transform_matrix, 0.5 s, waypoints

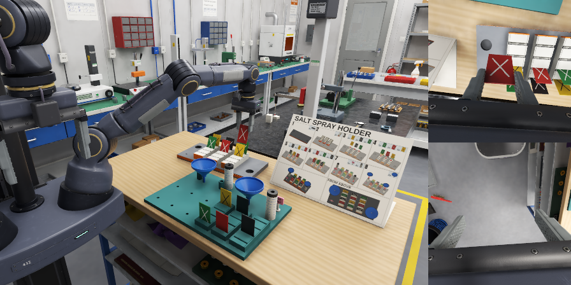R 376 -29 381, 0 0 -100, 0 100 0, 110. L 258 740 209, 0 -2 -100, -100 -7 0, 44. Base. Camera 869 -176 601, -60 70 -39, 76 65 0
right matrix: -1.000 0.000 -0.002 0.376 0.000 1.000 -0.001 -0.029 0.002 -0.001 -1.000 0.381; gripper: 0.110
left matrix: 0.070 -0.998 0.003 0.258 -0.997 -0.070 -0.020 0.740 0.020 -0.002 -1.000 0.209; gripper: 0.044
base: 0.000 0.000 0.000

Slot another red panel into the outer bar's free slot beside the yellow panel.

right matrix: -1.000 0.001 -0.001 0.376 0.001 1.000 -0.001 -0.030 0.001 -0.001 -1.000 0.381
left matrix: 0.083 -0.997 0.011 0.205 -0.993 -0.083 -0.079 0.772 0.080 -0.004 -0.997 0.133; gripper: 0.034
